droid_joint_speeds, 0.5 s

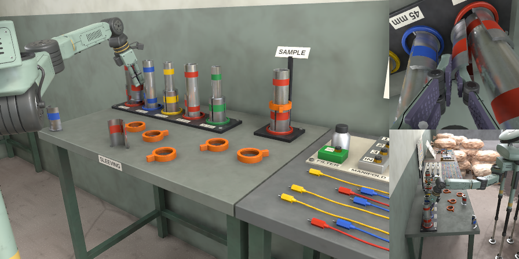R joints -56 99 86 42 81 76 33, 893 384 113, 40 -1 -92, 32 94 13, 6. Torso joints 618. Base. Camera -59 -757 412, 71 62 -34, 65 -76 -5

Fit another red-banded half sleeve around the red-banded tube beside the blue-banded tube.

[-0.01, 0.00, 0.03, 0.06, 0.04, -0.03, -0.08, 1.00, 0.000, 0.000, 0.000, 0.000]
